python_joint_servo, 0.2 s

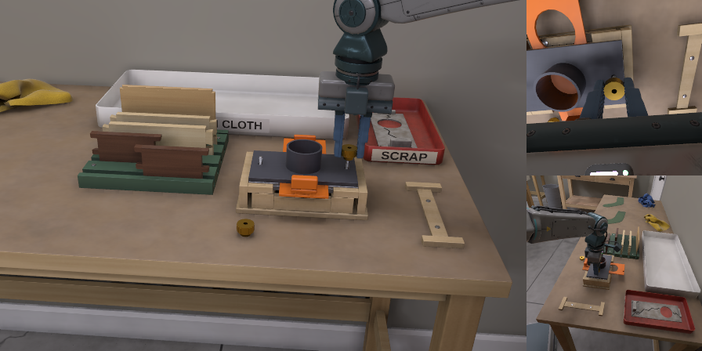R joints 39 47 67 95 -46 70 -119, 589 39 94, 1 0 -100, -37 -93 0, 24. Torso joints 434. Camera -186 422 496, 84 -26 -47, -29 -96 2
arm.servo_j([0.675, 0.823, 1.173, 1.658, -0.809, 1.214, -2.081])
arm.gripper.move(0.024)
torso.move(0.434)

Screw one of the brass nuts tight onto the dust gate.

arm.servo_j([0.673, 0.829, 1.166, 1.664, -0.815, 1.204, -2.077])
arm.gripper.move(0.014)
